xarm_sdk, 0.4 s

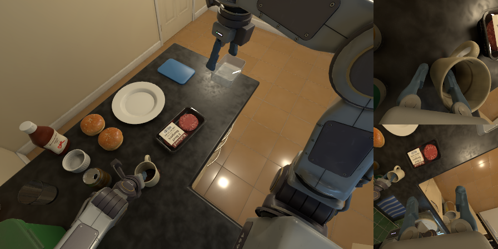R 333 -396 1331, 4 3 -100, -19 -98 -3, 72. L 428 -56 969, 30 -36 -88, -60 -79 12, 29. Base. Camera 199 -54 1613, 29 -40 -87, -81 -58 0
right.set_servo_cartesian([333.2, -396.5, 1330.8, -178.2, -1.9, -11.3])
right.set_gripper_position(850)
left.set_servo_cartesian([427.6, -56.3, 969.0, 172.3, -27.0, -33.7])
left.set_gripper_position(345)
base.move(0.0, 0.0, 0.0)

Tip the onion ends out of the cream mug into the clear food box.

right.set_servo_cartesian([333.2, -396.5, 1330.9, -178.2, -1.9, -11.3])
left.set_servo_cartesian([427.6, -56.2, 968.9, 172.3, -27.0, -33.8])
left.set_gripper_position(2)
